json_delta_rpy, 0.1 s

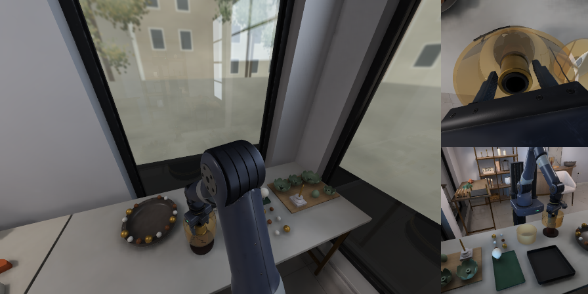R 438 79 127, 1 -1 -100, 42 -91 2, 66. Base. Camera 27 124 775, 82 -28 -50, -33 -95 0

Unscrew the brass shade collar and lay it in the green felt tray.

{"arm": {"grip": 0.41}}
